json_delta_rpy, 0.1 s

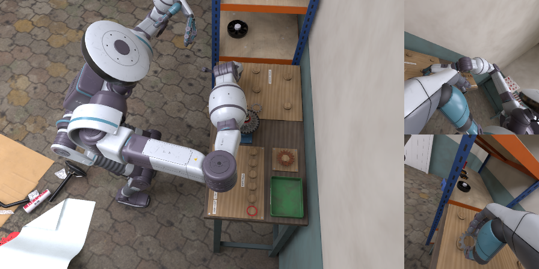R 558 245 879, 0 1 -100, 36 93 0, 36, tips 21 30 153, 33 85 154, 9 89 155. L 296 269 1150, -40 -86 -31, -92 35 20, 119, tips 21 14 152, 30 -130 154, 6 -130 154. Base. Camera 604 -827 2341, -9 47 -88, 99 14 -2

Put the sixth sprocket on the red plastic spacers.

{"right": {"position": {"x": 3.6, "y": -11.6, "z": 9.6}, "rotation": {"roll": -0.1, "pitch": 0.1, "yaw": -3.4}, "grip": 0.18}}
